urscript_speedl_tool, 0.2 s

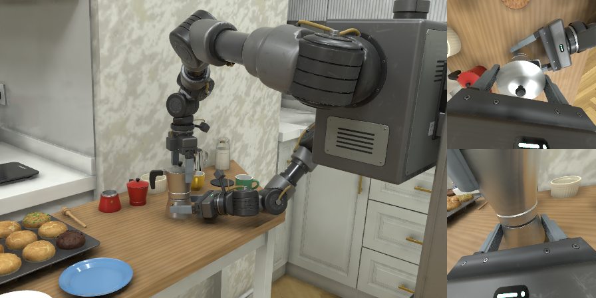R -111 488 1218, -93 18 32, 32 -1 95, 78. L -109 393 1223, 0 100 0, 49 0 -87, 88. Base. Camera 522, 1 25 97, 100 -4 0

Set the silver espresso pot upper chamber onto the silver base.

speedl(in_tool([0.000, 0.000, 0.000, 0.00, 0.00, 0.00]), a=5) # right
rq_move(96) # right
speedl(in_tool([-0.003, 0.008, 0.001, 0.00, 0.01, 1.53]), a=5) # left
rq_move(75) # left
set_base([0.000, 0.000, 0.00])
